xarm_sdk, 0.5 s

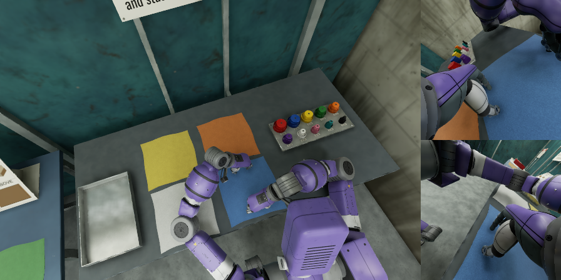R 395 53 15, 1 0 -100, 0 100 0, 28, tips 15 17 124, 15 76 125, 6 44 74, -10 40 66. L 576 50 15, 0 0 -100, 0 100 0, 27, tips 15 -18 124, 15 -77 125, 6 -43 74, -10 -40 66. Base. Camera 258 221 989, 46 -8 -88, -30 -95 -8
right.set_servo_cartesian([395.2, 52.6, 14.6, -179.9, 0.4, 179.9])
right.set_gripper_position(247)
right.move_thumb(14.6, 16.8, 123.9)
right.move_index(15.0, 75.7, 124.7)
right.move_middle(5.8, 43.8, 74.4)
right.move_ring(-9.7, 39.8, 65.7)
left.set_servo_cartesian([575.8, 49.9, 14.5, -179.8, 0.2, -179.8])
left.set_gripper_position(241)
left.move_thumb(14.7, -17.8, 124.1)
left.move_index(14.9, -76.8, 125.1)
left.move_middle(6.2, -43.3, 74.1)
left.move_ring(-10.1, -40.4, 66.2)
base.move(0.0, 0.0, 0.0)

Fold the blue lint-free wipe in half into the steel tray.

right.set_servo_cartesian([395.0, 52.0, 12.0, -180.0, 0.3, 179.9])
right.set_gripper_position(277)
right.move_thumb(16.4, 13.9, 124.3)
right.move_index(15.0, 76.6, 125.7)
right.move_middle(5.7, 43.9, 74.6)
right.move_ring(-9.7, 40.4, 65.0)
left.set_servo_cartesian([576.0, 49.9, 9.7, -180.0, 0.0, -179.9])
left.set_gripper_position(270)
left.move_thumb(15.8, -15.9, 125.2)
left.move_index(15.0, -80.6, 125.4)
left.move_middle(6.3, -43.5, 74.9)
left.move_ring(-10.0, -39.8, 65.5)
base.move(0.1, 0.0, 0.0)
